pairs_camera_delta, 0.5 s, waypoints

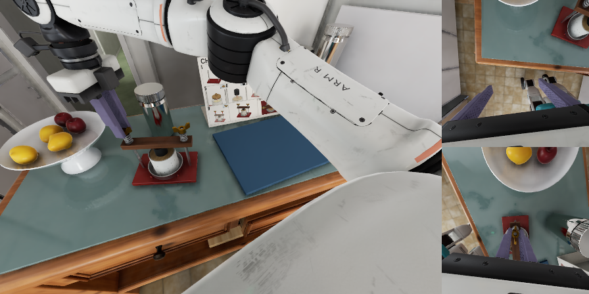R -264 -46 424, 0 69 72, 15 -71 68, 19. L -376 145 174, 0 69 72, 86 -37 36, 128. Base. Head -31 46. Camera 455, 0 -69 -72

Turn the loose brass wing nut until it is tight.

R: position x=+0 y=+0 z=+0 rotation rx=+0.0 ry=+34.2 rz=+35.5 grip=-8 | L: position x=+0 y=+0 z=+0 | base forward=+0 left=+0 turn_left=+0.0
